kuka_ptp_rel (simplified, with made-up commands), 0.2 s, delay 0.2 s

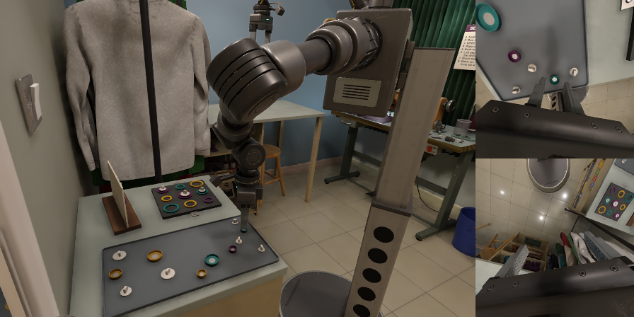R joints 153 -4 -135 100 -27 54 -160, 456 -25 488, 0 0 -100, 0 100 0, 110. L joints 55 79 -102 128 -53 -32 -21, 238 440 43, 1 0 -100, 51 -86 0, 34. Torso joints 898. Base. Camera -74 1021 504, 47 -80 -38, -85 -52 3

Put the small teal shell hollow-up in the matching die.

R: PTP_REL {A1 0.06, A2 0.05, A3 0.03, A4 0.10, A5 0.00, A6 -0.04, A7 0.03}
L: PTP_REL {A1 -0.55, A2 -0.31, A3 -0.13, A4 -0.67, A5 0.89, A6 -0.11, A7 -0.66}
